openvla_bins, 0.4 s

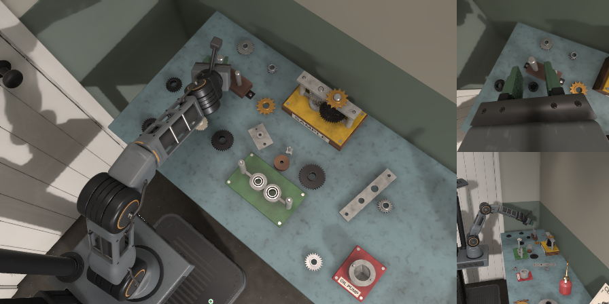R -30 -240 1203, 17 -59 79, 99 9 -14, 39. Base. Camera 1251, -10 -29 -95

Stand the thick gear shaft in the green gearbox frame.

130 125 159 128 128 128 105 128 128 128
